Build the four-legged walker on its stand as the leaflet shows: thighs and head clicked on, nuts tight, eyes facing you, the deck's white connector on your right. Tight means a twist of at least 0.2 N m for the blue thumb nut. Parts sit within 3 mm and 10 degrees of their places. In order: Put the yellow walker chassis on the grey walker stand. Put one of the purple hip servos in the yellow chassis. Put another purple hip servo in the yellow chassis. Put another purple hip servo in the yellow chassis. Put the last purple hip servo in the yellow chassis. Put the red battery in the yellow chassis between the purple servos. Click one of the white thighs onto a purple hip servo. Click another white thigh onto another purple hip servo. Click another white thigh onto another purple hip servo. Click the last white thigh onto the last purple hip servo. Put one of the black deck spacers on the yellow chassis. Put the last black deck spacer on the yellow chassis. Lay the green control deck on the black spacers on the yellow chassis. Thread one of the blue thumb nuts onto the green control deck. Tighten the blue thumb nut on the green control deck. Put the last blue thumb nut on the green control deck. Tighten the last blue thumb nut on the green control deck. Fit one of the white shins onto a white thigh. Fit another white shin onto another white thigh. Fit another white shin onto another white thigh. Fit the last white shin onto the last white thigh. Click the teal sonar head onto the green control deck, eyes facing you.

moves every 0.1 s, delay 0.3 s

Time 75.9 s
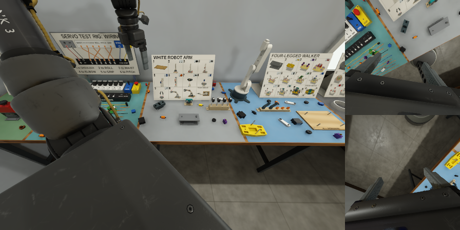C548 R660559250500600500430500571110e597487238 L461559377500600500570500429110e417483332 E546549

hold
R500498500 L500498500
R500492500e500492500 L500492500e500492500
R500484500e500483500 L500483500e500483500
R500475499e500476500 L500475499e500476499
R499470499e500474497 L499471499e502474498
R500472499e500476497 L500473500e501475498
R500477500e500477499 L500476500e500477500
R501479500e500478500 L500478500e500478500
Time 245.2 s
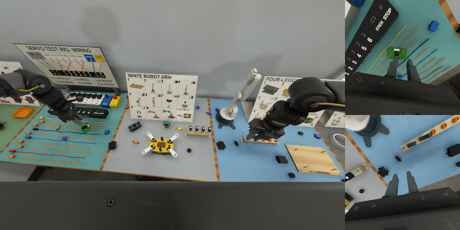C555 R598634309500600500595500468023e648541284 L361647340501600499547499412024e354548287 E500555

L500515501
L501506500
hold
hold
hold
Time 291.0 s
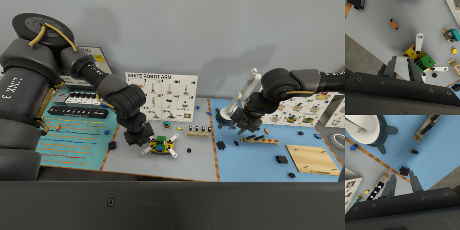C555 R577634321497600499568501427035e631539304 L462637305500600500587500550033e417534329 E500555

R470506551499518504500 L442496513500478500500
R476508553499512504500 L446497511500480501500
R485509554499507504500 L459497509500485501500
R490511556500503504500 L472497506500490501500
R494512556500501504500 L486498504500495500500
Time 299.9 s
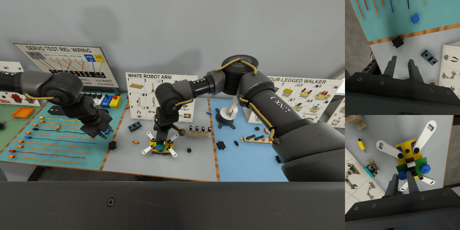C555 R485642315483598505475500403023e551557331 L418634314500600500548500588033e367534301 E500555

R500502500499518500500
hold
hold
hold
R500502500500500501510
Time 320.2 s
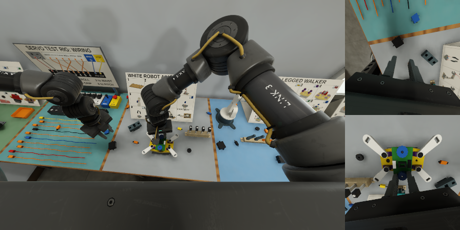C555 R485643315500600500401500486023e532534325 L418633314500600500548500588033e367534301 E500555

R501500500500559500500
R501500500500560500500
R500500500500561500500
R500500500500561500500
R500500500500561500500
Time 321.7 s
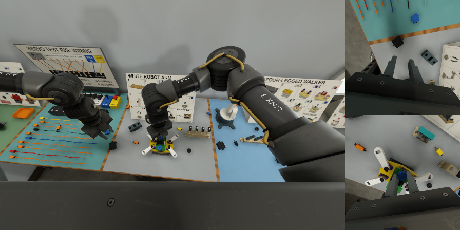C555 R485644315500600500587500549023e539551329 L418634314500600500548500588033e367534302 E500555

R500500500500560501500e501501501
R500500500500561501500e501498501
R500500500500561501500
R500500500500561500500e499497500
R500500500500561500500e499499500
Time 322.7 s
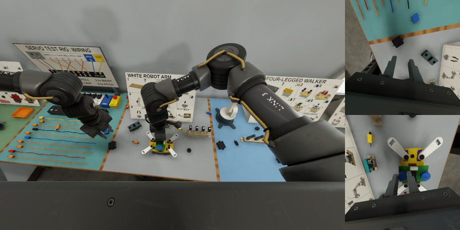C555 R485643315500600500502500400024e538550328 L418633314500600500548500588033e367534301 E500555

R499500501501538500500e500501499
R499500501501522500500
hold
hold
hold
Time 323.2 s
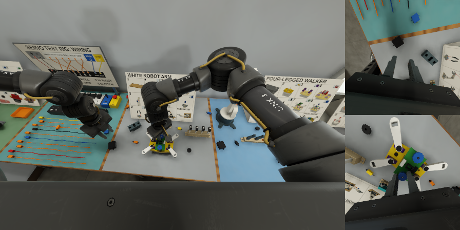C555 R485643315500600500424500435024e539552329 L418633314500600500548500588033e367534301 E500555

hold
R500500501501500500510
R500500501501500500507
hold
R500500500
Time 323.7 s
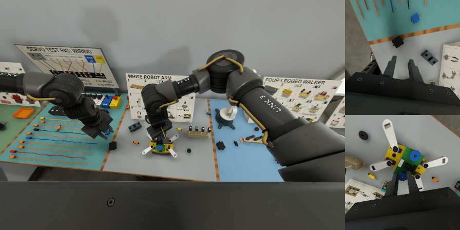C555 R485645315500600500419500441024e539553329 L418635314500600500548500588033e367535302 E500555

R500500500500493500500
R500500500500483500500
R500500500500468500500
R500500500500454500500
R502500499500444500500e497485500
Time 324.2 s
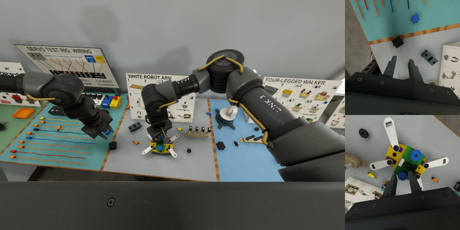C555 R485645315500600500422500437031e539553328 L418635314500600500548500588033e367535302 E500555

R505500498500441499500
R504500499500440499500
R501501499500440500500
R500500501500440500500
R500500501500440500500e492484496
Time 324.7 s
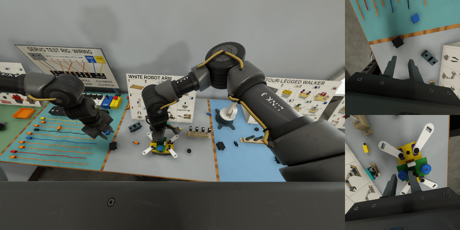C555 R485645315500600500494500400031e538548328 L418635314501600500548500588033e367535302 E500555

R501500501501441500500
R501500500501441500500
R501500499500441500500e498495499
R500500500500440500500
R500500500500440500500e502504501
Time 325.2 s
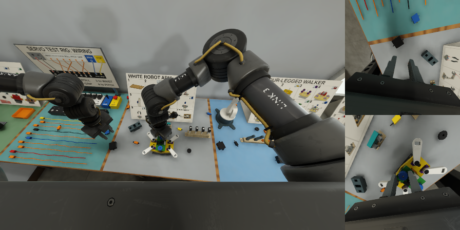C555 R485644315500600500581501441031e535541327 L418635314501600500548500588033e367535302 E500555

R500500500501440500500
R500500500500441500500e502502501
R501500500500441500500e500499500
R500500500500447500500
R500500500500457500500e500499500
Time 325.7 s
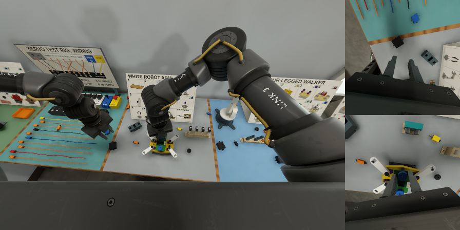C555 R485645315500600500593500538031e534540326 L418635314500600500548500588033e367535301 E500555

R502500499500472499469e503506502
R502500499500487500500
hold
R500501500
hold
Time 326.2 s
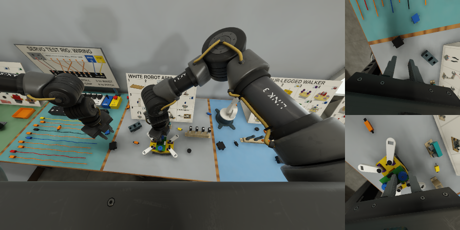C555 R485645315500600500545500589031e534540327 L419635314501600500548500588033e367535302 E500555

R500501500500500500500
R500501500500506500500
R500501500500516500500
R500501500500531500500
R500501500500545500500
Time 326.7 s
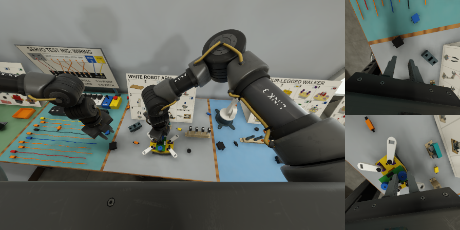C555 R485645315500600500544500590024e535541327 L418635314500600500548500588033e367535302 E500555

R500501500500555500500
R500501500500559500500
R500500500500559500500e505512501
R500500500500559500500
R500500500500559500500
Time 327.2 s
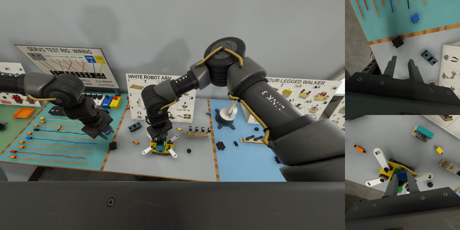C555 R485645315500600500589500546024e536545328 L418635314500600500548500588033e367535302 E500555

R500500500500558501500e504511502
R500500500500558501500e501502501
R500500500500558500500
R500500500500553500500e500503500
R499500500500542500500e498499500
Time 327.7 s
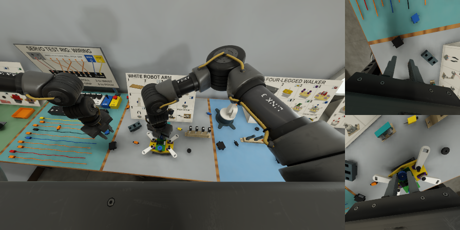C555 R485644315500600500588501453025e539550328 L418634314500600500548500588033e367534301 E500555

R500500500500527500500e497493500
R500500500500514501500
hold
R499500500500501500500
hold
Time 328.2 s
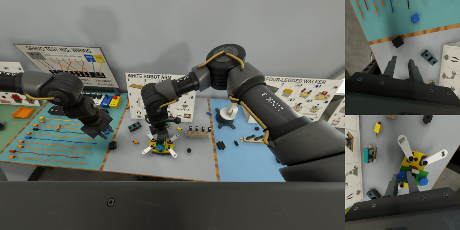C555 R485644315500600500538500407023e538550328 L418634314500600500548500588033e367534301 E500555

hold
R500500500500500500510
R500500500500500500508
hold
hold
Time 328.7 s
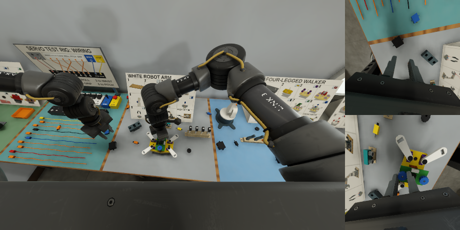C555 R485644315500600500536500407023e538549328 L418634314500600500548500588033e367534301 E500555

R500500500500498500500
R500500500500488500500
R500500500500475500500
R501500500500458500500e496487499
R501500500500445500500
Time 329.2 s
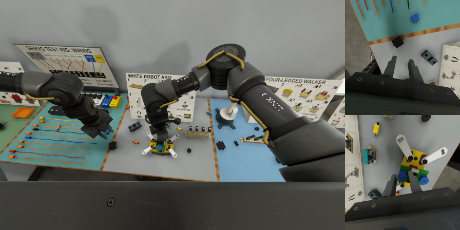C555 R485644315500600500538500408031e538549328 L418634314500600500548500588033e367534301 E500555

R501500500501439500500
R500501499500439500500
R500500500500448500500
R500499501500461500469e496488498
R500499500500479501500
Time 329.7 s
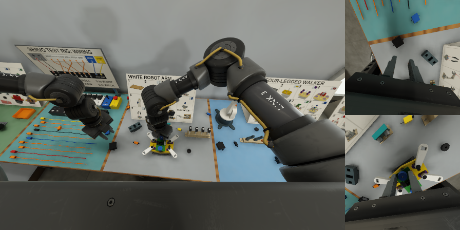C555 R485645315500600500593500463031e536546328 L418636314500600500548500588033e367535302 E500555

R500500500500492500500
hold
R500500499500502500500
R500500499500512500500
R500500500500526500500
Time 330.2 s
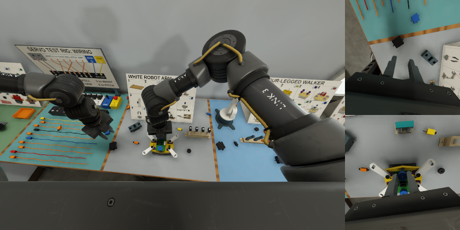C555 R485645315500600500600500509024e535542327 L418635314500600500548500588033e367535302 E500555

R500500500500544500500
R500500500500557501500e508514503
R500500500500563501500
R500500500500563500500
R500500500500553500500
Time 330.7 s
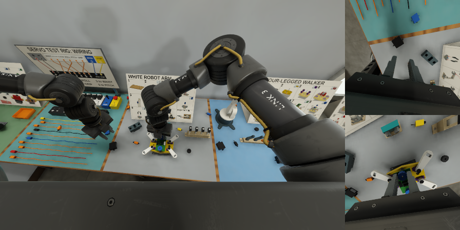C555 R485645315500600500595500469025e536544327 L418635314500600500548500588033e367535302 E500555

R500500500500541500500e502507501
R500501500500523500500
hold
hold
hold
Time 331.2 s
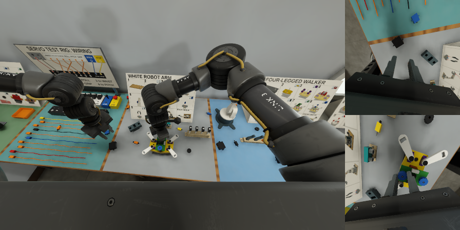C555 R485644315500600500538500408024e538550328 L418635314500600500548500588033e367535301 E500555

R500500500500495500500
R500500500500490500500
R500500500500490500500
hold
hold
hold
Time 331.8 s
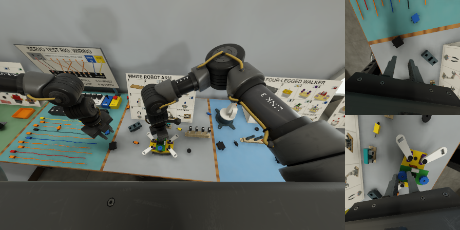C555 R485644315500600500540500408024e538549328 L418635314500600500548500588033e367535302 E500555

R500500500500514501500
R500500500500527501500
R500500500500524500500
R500500500500510500510
R500500500500502500508
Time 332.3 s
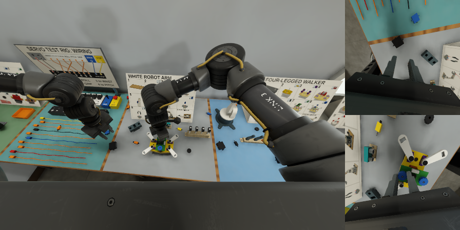C555 R485644315500600500539500408024e538550328 L418635314500600500548500588033e367535302 E500555

hold
R500501500500500500500
R501500500
R501495500
R501490500
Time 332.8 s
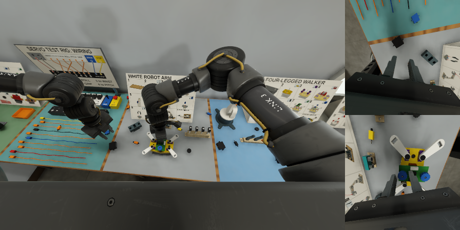C555 R485644315500600500519500402032e539551329 L418635314501600500548500588033e367535302 E500555

R500491500
hold
hold
hold
R509500501500503500500
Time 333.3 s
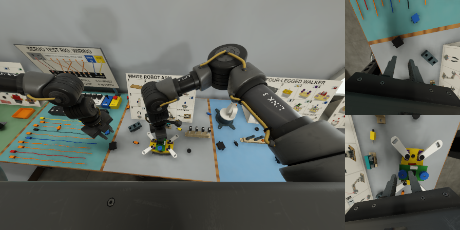C555 R485642315500600500520500402032e539549329 L418635314500600500548500588033e367535302 E500555

R520500503500506500500e518496505
R536501507500509500500e531488507
R547501512500511500500e540484507
R556501519500512500500
R559500524500512500500
R558501525500510500500
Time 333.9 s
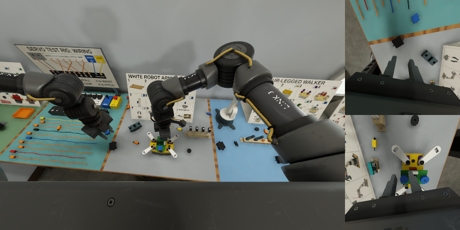C555 R492642316500600500513500401032e546548330 L419635314501600500548500588033e367535302 E500555

R552500523500509500500
R540500518500507500500
R528500512500505499500
R514500506
hold
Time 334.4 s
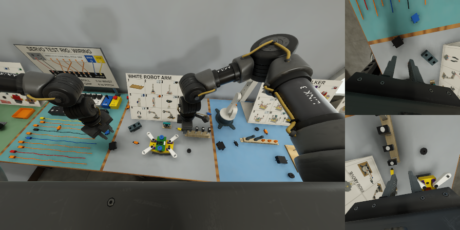C555 R519642327499600500495500400032e572545332 L418635314500600500548500588033e367535301 E500555

hold
hold
hold
hold
hold
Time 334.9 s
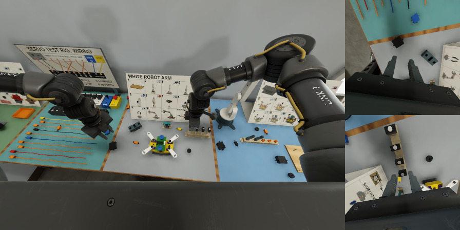C555 R526642330500600500490500400032e580544331 L418635314501600500548500588033e367535301 E500555

R499507500
R498514500
R499519500500499500500
R499518500e496512501
R500512500e497506501
hold
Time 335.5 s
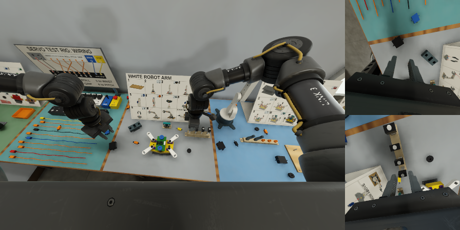C555 R526645330500600500490500400032e579547331 L418635314500600500548500588033e367535302 E500555

hold
R500499500500500501468
hold
hold
hold
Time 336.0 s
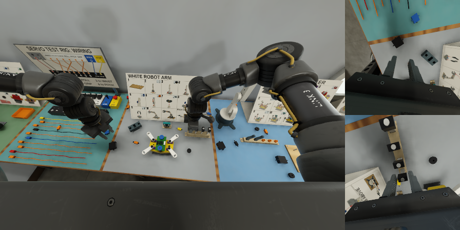C555 R526649330500600500491500400032e578549331 L418634314500600500548500588033e367535301 E500555

R500500499
hold
hold
hold
R500491500
